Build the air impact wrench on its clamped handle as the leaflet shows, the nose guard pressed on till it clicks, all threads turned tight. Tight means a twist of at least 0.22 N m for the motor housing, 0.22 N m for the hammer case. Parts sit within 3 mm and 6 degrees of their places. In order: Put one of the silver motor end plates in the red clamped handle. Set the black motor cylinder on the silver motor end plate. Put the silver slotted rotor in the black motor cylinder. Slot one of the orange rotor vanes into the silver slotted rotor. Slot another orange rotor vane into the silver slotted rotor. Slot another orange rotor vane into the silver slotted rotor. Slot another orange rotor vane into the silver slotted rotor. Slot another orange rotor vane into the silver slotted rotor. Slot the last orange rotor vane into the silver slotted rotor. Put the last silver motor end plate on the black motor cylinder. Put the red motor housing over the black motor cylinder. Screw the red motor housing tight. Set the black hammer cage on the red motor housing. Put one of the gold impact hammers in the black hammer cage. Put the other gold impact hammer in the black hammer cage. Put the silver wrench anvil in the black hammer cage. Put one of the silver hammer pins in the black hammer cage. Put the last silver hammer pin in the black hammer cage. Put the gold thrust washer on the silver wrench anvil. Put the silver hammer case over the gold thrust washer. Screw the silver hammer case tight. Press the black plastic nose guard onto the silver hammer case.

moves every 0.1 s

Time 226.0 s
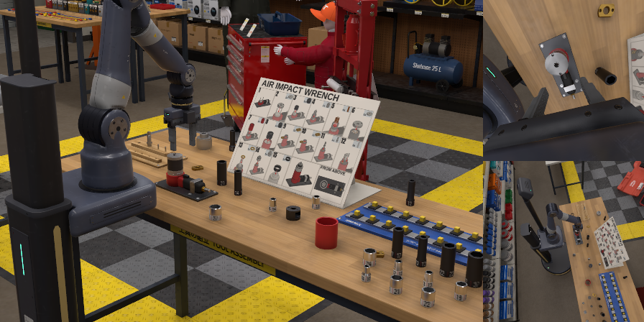C519 R457669785499600500575500566069e420545747

R536502466500501499500
R538503465500502499500
R538503465500502500500
R539503464499502500500
R539503464499503499500
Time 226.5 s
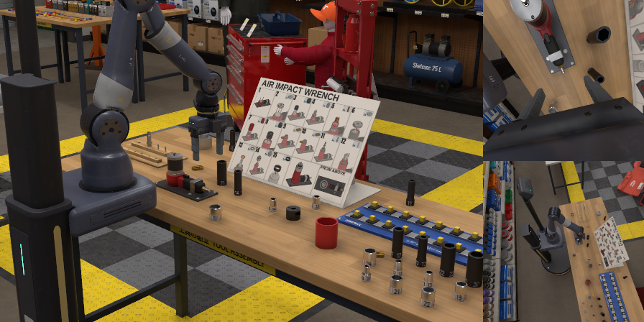C519 R475670768499600501577500564080e428547743

R539503464499503499500
R540503464499503499500
R540503464499503500500
R539503465500502500500
R538503465500502499500
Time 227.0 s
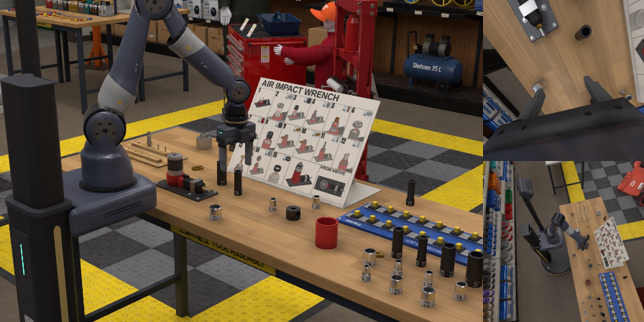C519 R498672746499600501580500559080e441551737

R539503464499503499500
R539503465499503499500
R539503465499503500500
R538503465
R538503465500502499500
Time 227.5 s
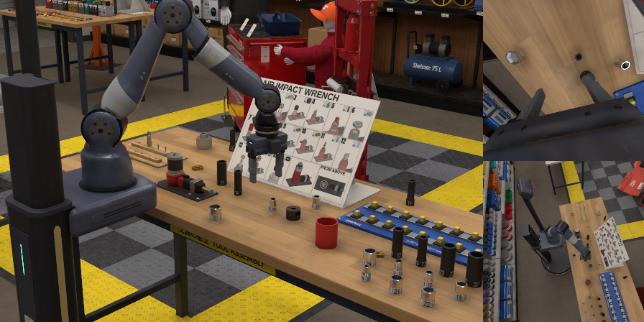C519 R519674727499600500583500556080e456558730

R537503466500502499500
R534502468
R527502475499501500500
R519501482
R510500492
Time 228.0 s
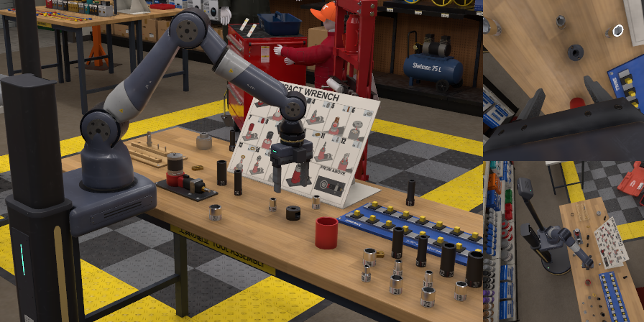C519 R534675713499600500584501554080e466567722

R503499497500500499500
R499500500
hold
B500499500
B499491500
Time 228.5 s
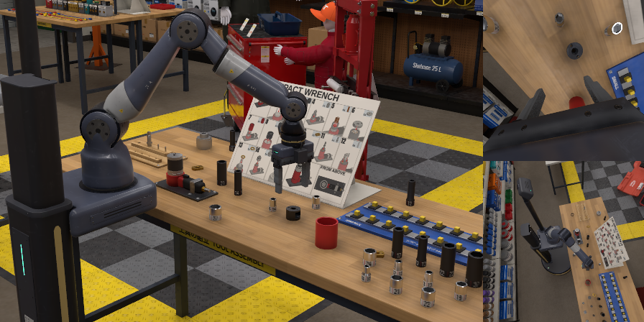C519 R534675713500600500584500554080e467567722

B496477499
B493462498
B492451498
B491447498
B492451498
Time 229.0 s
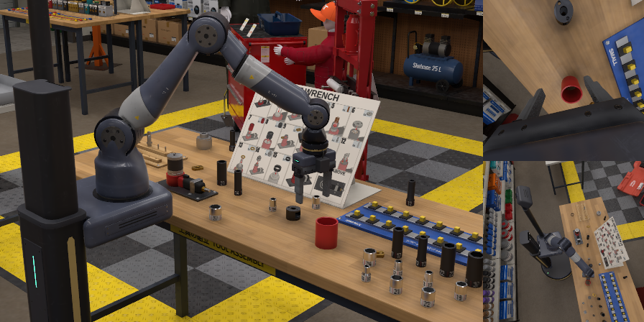C519 R546675695500600500585500553080e479567705

B493459498
B495472499
hold
hold
hold
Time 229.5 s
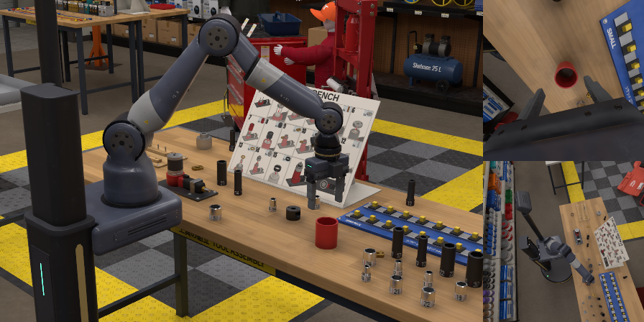C519 R553675685500600500585500553080e486567694

hold
hold
hold
hold
R501507501
R502514501
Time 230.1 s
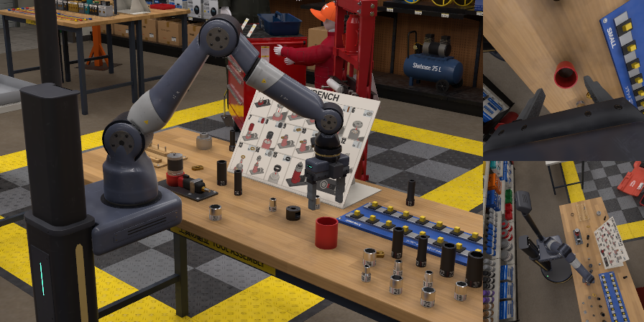C519 R554676684500600500585500553080e487568694

R503517502500501500500
R503514501
R501509501
hold
hold
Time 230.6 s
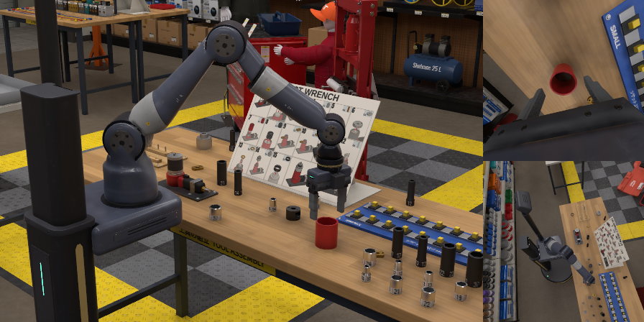C519 R555682685500600500585500552080e490571694

hold
hold
hold
R498499500
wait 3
R499506500
R499513500
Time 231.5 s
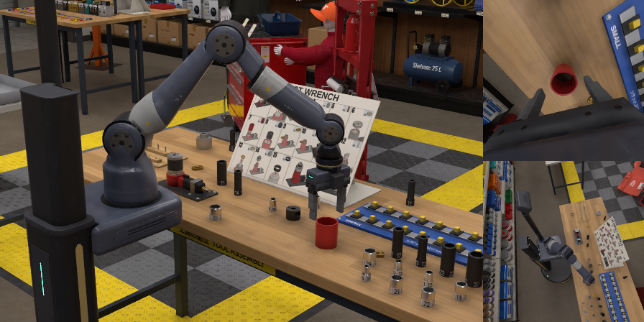C519 R555683685500600500585500552080e490571694

R499519500
R500520500
R499518500
R499515500
R499508500
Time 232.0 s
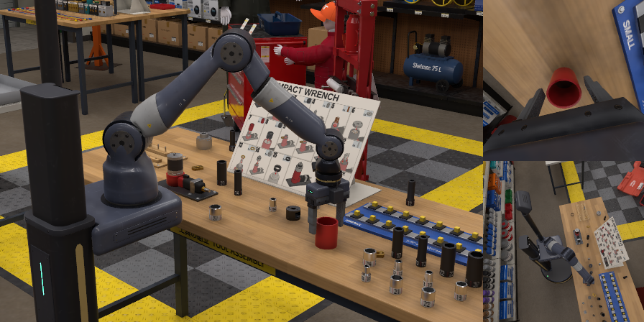C519 R555693685500600500585500552080e495576693

hold
hold
R499499500500500500460
R499499500500500500460
R500500500500500500460
